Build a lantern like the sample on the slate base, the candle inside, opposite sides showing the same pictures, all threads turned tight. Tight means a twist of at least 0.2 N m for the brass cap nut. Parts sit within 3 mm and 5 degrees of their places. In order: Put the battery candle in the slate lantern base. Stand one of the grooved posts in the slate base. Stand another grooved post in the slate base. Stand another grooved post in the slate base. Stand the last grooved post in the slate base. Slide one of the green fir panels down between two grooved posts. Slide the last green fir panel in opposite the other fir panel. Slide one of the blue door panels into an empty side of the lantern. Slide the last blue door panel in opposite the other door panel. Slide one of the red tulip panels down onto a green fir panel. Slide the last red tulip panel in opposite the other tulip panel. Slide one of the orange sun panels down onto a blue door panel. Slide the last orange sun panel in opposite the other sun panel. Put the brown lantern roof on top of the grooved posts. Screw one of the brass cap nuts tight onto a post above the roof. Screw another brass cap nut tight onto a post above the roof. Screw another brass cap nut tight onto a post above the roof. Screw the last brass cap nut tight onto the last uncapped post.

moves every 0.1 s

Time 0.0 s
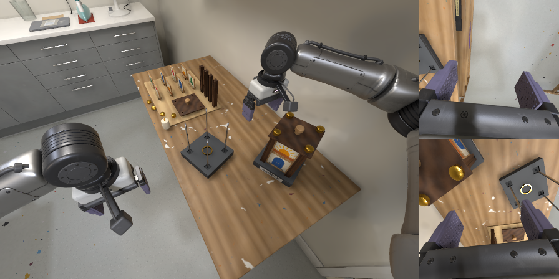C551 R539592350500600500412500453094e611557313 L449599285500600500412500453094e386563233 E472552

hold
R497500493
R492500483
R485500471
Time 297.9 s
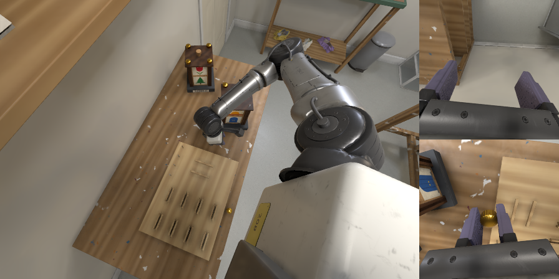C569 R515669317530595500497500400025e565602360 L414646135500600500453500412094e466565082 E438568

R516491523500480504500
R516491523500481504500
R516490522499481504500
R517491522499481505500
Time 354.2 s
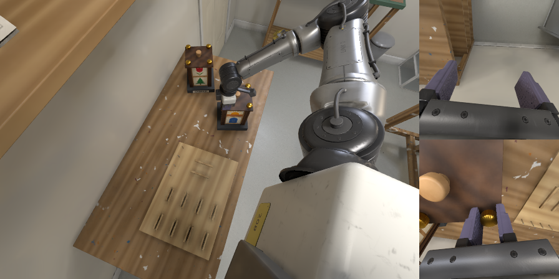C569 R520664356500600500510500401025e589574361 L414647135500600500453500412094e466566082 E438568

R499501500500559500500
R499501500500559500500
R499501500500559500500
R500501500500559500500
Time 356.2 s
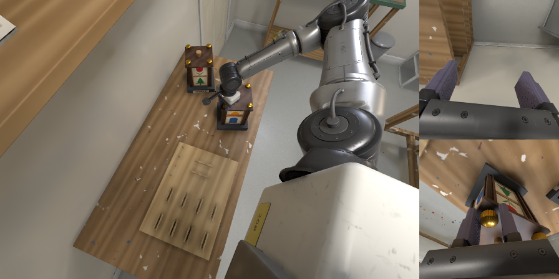C569 R520664356500600500436500577033e589575361 L414647135500600500453500412094e466566082 E438568

R500500500500442500500
R500500500500441500500
R500500500500441500500
R500500500500441500500
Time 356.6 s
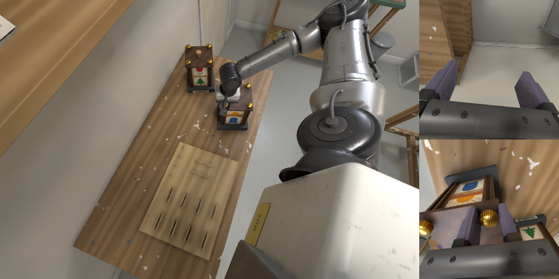C569 R520664356500600500400500494032e589575361 L414647135500600500453500412094e466566082 E438568

R500500500500441500500
R500500501500441500500
R500500501500442500500
R500500500500442500500
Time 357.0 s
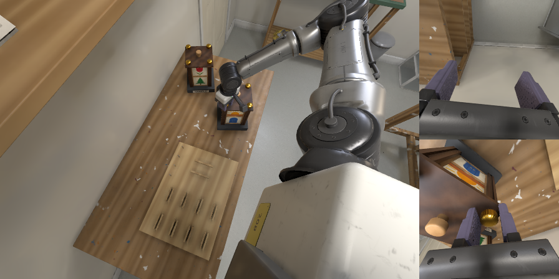C569 R520664356500600500430500428032e589575360 L414647135500600500453500412094e466566082 E438568

R500500499500441500500
R500500500501441500500
R500500500501441500500
R500500500500442500500
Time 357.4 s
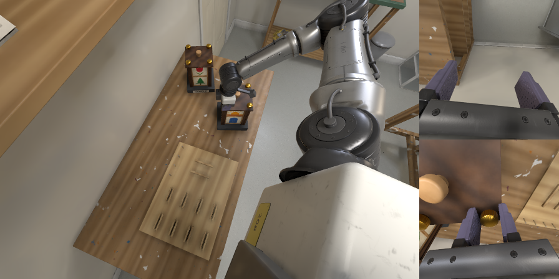C569 R520664356500600501517501401032e589575360 L414647135500600500453500412094e466566082 E438568

R500500500500442500500
R500500500500442500500
R500500500500442500500
R500500500500442500500
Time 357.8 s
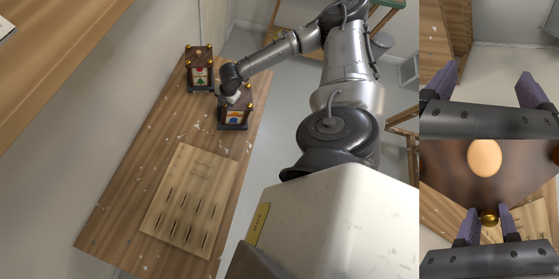C569 R520664356500600500584500446032e589575360 L414647135500600500453500412094e466566082 E438568

R500500500500441500500
R500500500500441500500
R500500500500445500468
R500500500500463500500
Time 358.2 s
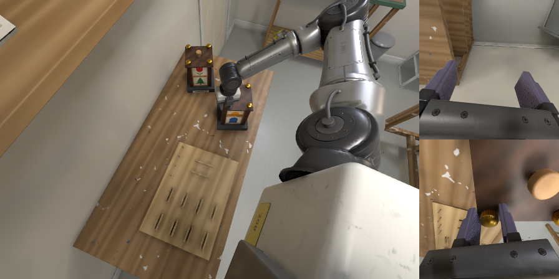C569 R520664356500600500597500525032e589575360 L414647135500600500453500412094e466566082 E438568

R500500500500486500500
R500500500500518500500
R500500500500544500500
R500500500500556500500
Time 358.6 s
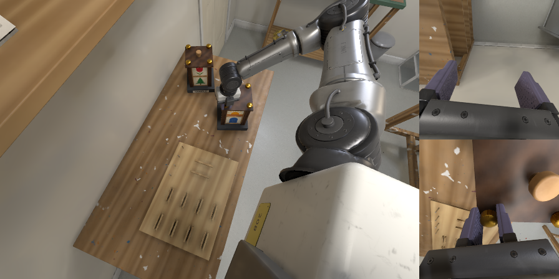C569 R520664356500600500600500510025e589575360 L414647135500600500453500412094e466566082 E438568

R500500500500558500500
R500500500500559500500
R500500500500559500500e498498502
R500500500500559500500
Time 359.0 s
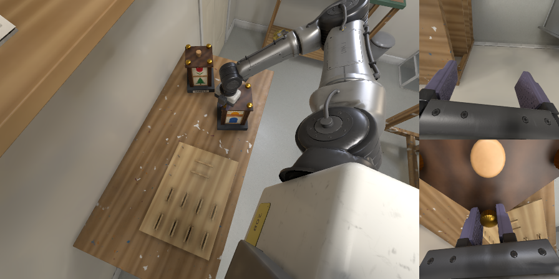C569 R520664356500600500574500433025e589575360 L414647135500600500453500412094e466566082 E438568

R500500500500558500500
R500500500500559500500
R500500500500559500500
R500500500500559500500
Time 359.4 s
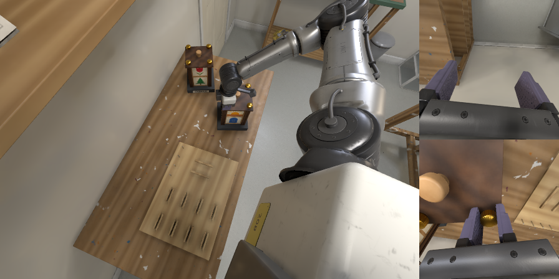C569 R520664356500600500500500400025e589575360 L414647135500600500453500412094e466567082 E438568

R500500500500559500500
R500500500500559500500
R500500500500558500500
R500500500500558500500
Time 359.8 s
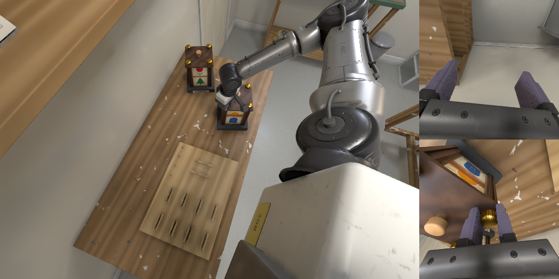C569 R520664356500600500425500433025e589575360 L414647135500600500453500412094e466566082 E438568

R500500500500559500500
R500500500500559500500
R500500500500558500500
R500500500500558500500
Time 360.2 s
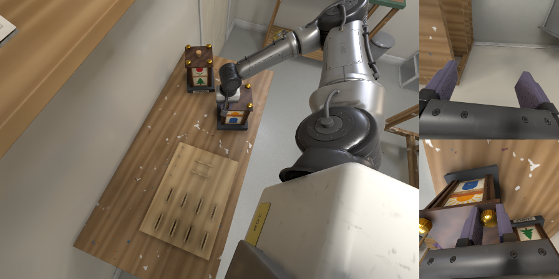C569 R520665356500600500401500511025e589575360 L414647135500600500453500412094e466566082 E438568

R500500500500559500500
R500500500500559500500
R500500500500555500500
R500500500500536500500
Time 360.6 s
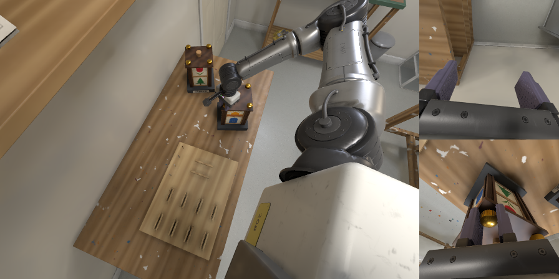C569 R520665356500600500440500580025e589576360 L414647135500600500453500412094e466567082 E438568

hold
hold
hold
R500500500500502500510
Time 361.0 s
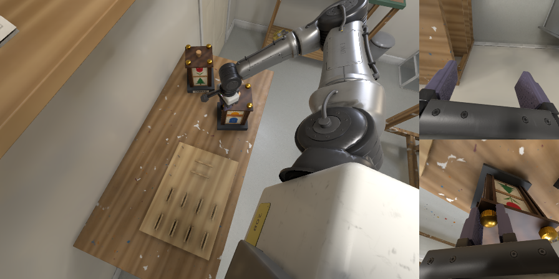C569 R520665356500600500450500587025e589576360 L414647135500600500453500412094e466567082 E438568

R500500500500500500507
R500500500500480500500
R500500500500456500500
R500500500500444500500
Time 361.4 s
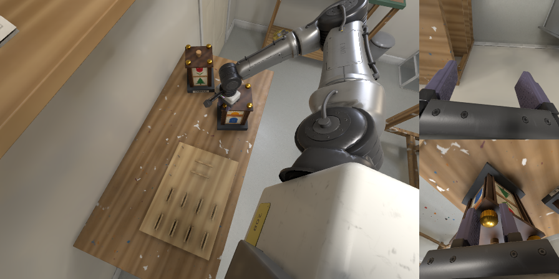C569 R520665356500600500421500562032e589576360 L414647135500600500453500412094e466567082 E438568

R500500500500442500500
R500500500500442500500
R500500500500441500500
R500500500500441500500
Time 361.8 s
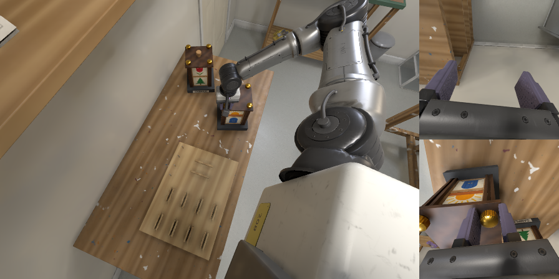C569 R520665356500600500400500494032e589576360 L414647135500600500453500412094e466566082 E438568

R500500500500441500500
R500500500500442500500
R500500500500442500500
R500500500500442500500
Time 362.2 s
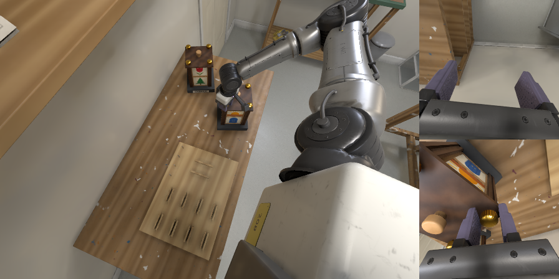C569 R520665356500600500437500422032e589576360 L414647135500600500453500412094e466567082 E438568

R500500500500441500500
R500500500500441500500
R500500500500441500500
R500500501500442500500
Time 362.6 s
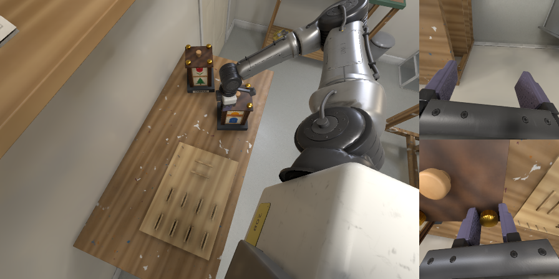C569 R520665356500600500517500401032e590576360 L414647135500600500453500412094e466566082 E438568

R500500501500442500500
R500500500501442500500
R500500500501441500500
R500500500500441500500
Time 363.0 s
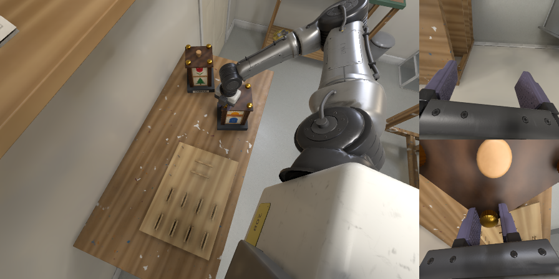C569 R520665356500600500584500446032e590576360 L414647135500600500453500412094e466566082 E438568

R500499500500442500500
R500500500500442500500
R500500500500445500468
R500500500500463500500
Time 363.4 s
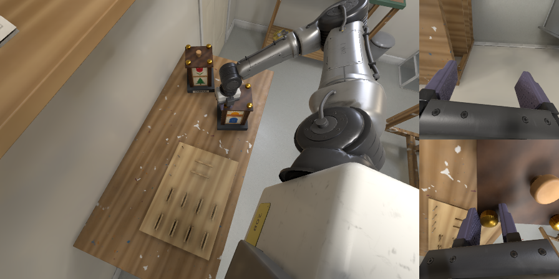C569 R520665356500600500595500532032e590576360 L414647135500600500453500412094e466566082 E438568

R500500500500486500500
R500500500500518500500
R500500500500543500500
R500500500500556500500
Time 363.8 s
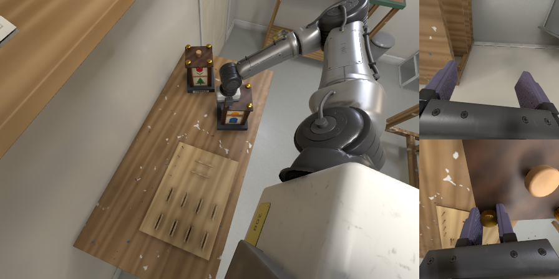C569 R520664356500600500600500509025e590576360 L414647135500600500453500412094e466567082 E438568

R500500500500558500500
R500500500500559500500
R500500500500559500500
R500500500500559500500
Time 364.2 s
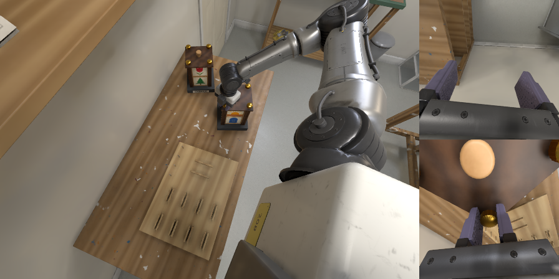C569 R520665356500600500574500432025e590576360 L414647135500600500453500412094e466566082 E438568

R500500500500559500500
R499500500500559500500e498498502
R499500500500559500500
R499500500500559500500
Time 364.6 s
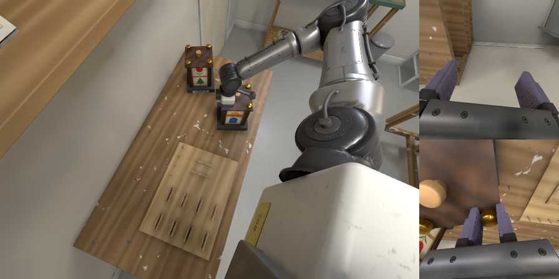C569 R520665356500600500488500401025e589576360 L414647135500600500453500412094e466566082 E438568

R499500500500558500500
R499500500500558500500
R499500500500559500500
R500500500500559500500
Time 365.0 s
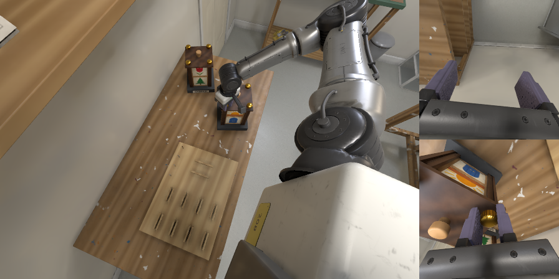C569 R520665356500600500425501434025e589576360 L414647135500600500453500412094e466567082 E438568

R500500501500559500500
R500500501500559500500
R500500501500559500500
R500500501500558500500
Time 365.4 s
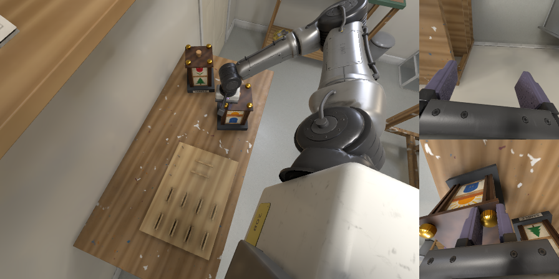C569 R520665356500600500402501522025e589576360 L414647135500600500453500412094e466567082 E438568

R500500501500558500500
R500500501500559500500
R500500501500555500500
R500500501500535500500
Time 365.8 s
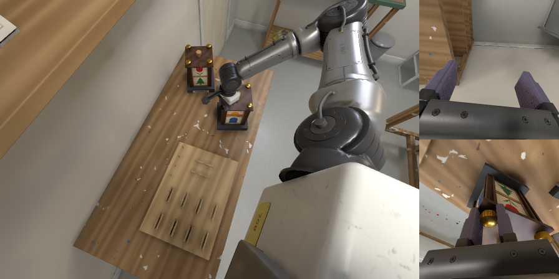C569 R520665356500600500446501584025e590576360 L414647135500600500453500412094e466567082 E438568

R500500500500514500500
hold
hold
R500500500500502500510
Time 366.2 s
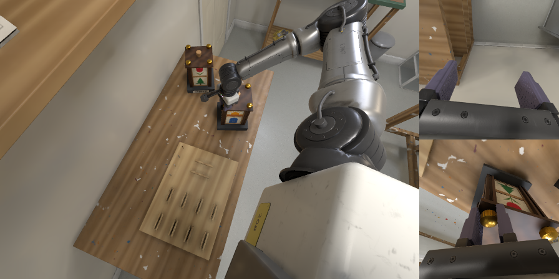C569 R520665356500600500451501587025e590576360 L414647135500600500453500412094e466567082 E438568

R500500500500500500507
R500500500500479500500
R500500500500456500500
R500500500500444500500
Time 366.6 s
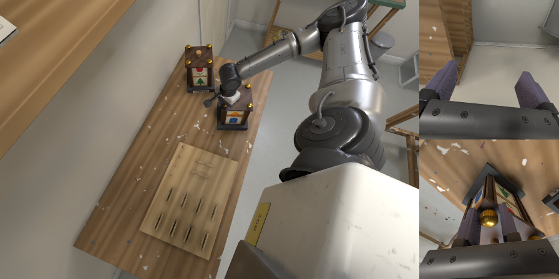C569 R520665356500600500422500563032e590576360 L414647135500600500453500412094e466567082 E438568

R500500500500442500500
R500500500500441500500
R500500500500442500500
R500500500500442500500
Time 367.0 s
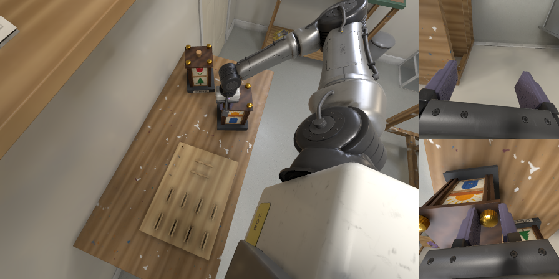C569 R520665356500600500401500485032e590576360 L414647135500600500453500412094e466567082 E438568

R500500500500441500500
R500500500500441500500
R500500500500442500500
R500500500500441500500
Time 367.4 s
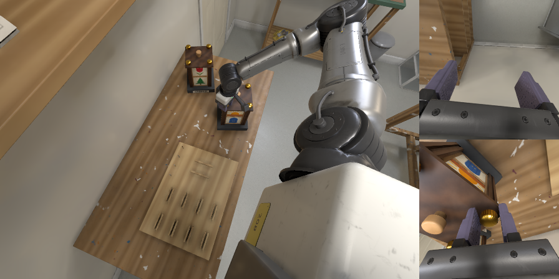C569 R520665356500600500437500422032e590576360 L414647135500600500453500412094e466567082 E438568

R500500500500442500500
R500500500500442500500
R500500500500441500500
R500500500500441500500
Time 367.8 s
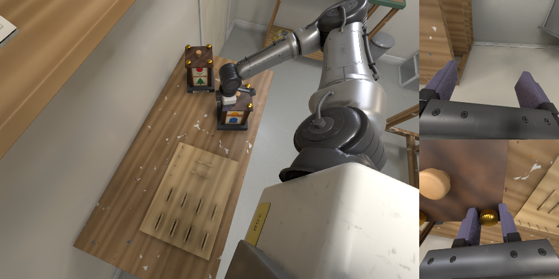C569 R520665356500600500526500403032e590576360 L414647135500600500453500412094e466567082 E438568

R500500500500441500500
R500500500500442500500
R500500500500442500500e499497502
R500500500500442500500
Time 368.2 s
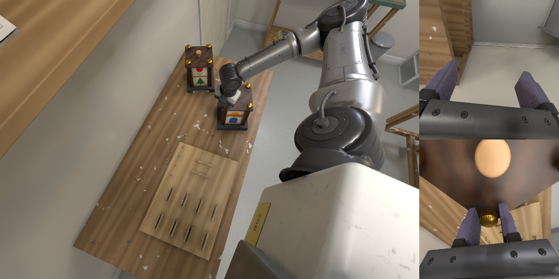C569 R520665356500600500589500454032e589576360 L414647135500600500453500412094e466566082 E438568

R500499501501445500468
R501501500500463500500
R500501500500486500500
R500500500500518500500
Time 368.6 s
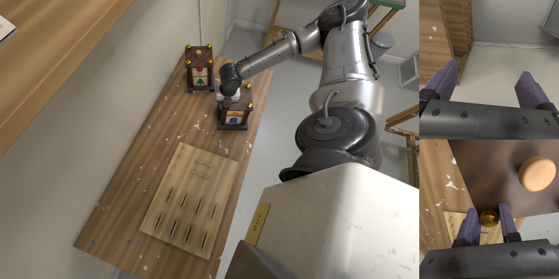C569 R520665356500600500600500493030e589576360 L414647135500600500453500412094e466566082 E438568

R500500500500543500500
R500500500500556500500
R500500500500559500500
R500500500500558500500
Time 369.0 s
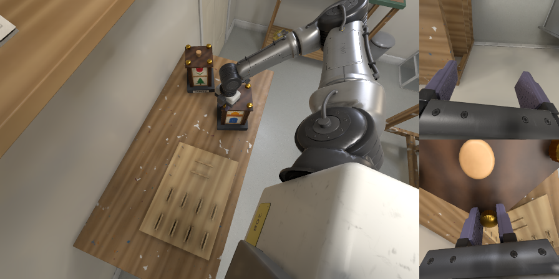C569 R520665356500600500573500432025e589576360 L414647135500600500453500412094e466566082 E438568

R500500500500559500500
R500500500500559500500
R499500500500559500500
R499500500500558500500
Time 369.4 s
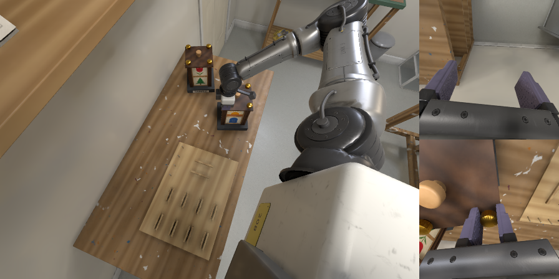C569 R520665356500600500488500401025e589576360 L414647135500600500453500412094e466566082 E438568

R499500500500559500500
R500500500500559500500
R500500500500559500500
R500500500500558500500
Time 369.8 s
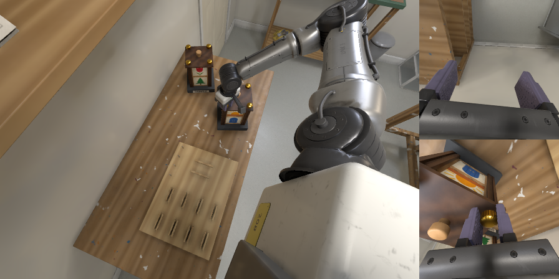C569 R520665356500600500418500443025e590576360 L414647135500600500453500412094e466566082 E438568

R500500500500558500500
R500500501500559500500
R500500501500559500500
R500500501500559500500
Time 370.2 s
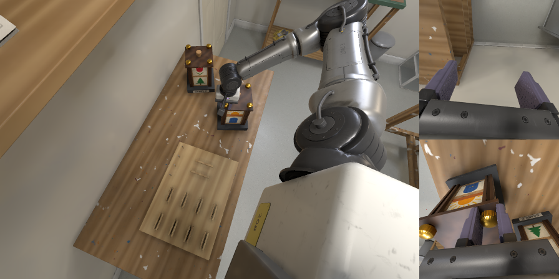C569 R520665356500600500403500522025e590576360 L414647135500600500453500412094e466566082 E438568

R500500501500559500500
R500500501500559500500
R500500500500555500500
R500500500500535500500
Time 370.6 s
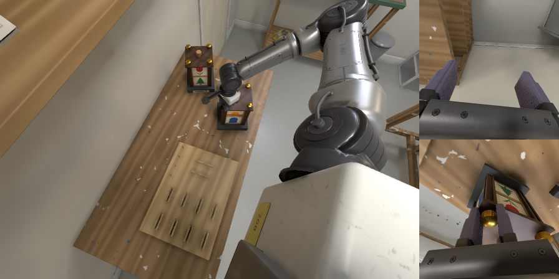C569 R520665356500600500447500585025e590576360 L414647135500600500453500412094e466566082 E438568

R500500500500514500500
hold
hold
R500500500500501500510
